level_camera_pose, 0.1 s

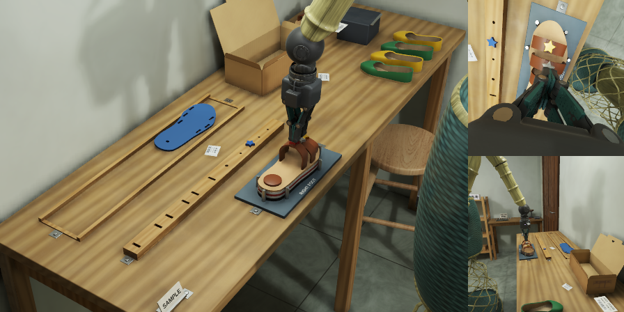R 158 952 1443, -1 100 -1, 83 1 -56, 0. Base. Camera 1080, 0 58 82, 100 0 0
R539738611499600499583501444000 B500500500

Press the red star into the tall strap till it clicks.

R540742611500600500583500444000
